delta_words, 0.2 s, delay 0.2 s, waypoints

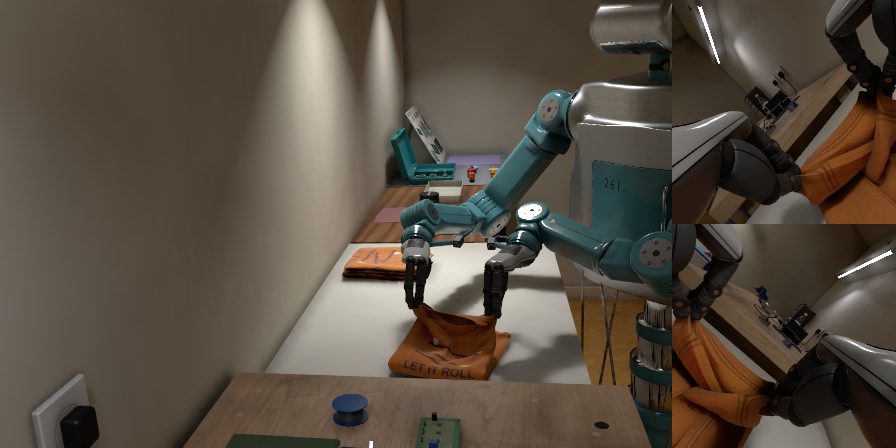R 125 512 1311, -12 89 -45, -23 -46 -86, 0, tips 16 39 125, 21 49 125, 4 46 125. L 261 512 1247, -27 89 -38, 51 46 73, 0, tips 16 -39 124, 22 -50 126, 3 -48 125. Base. Camera 609, -2 25 97, 100 7 0

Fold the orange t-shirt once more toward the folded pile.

R right 13 down 26 away 25 tipaway 0 open 1t505540478i497474485m502488492 L right 13 down 27 away 26 tipaway 1 tipright 1t504462479i496528484m502513491 B500500501
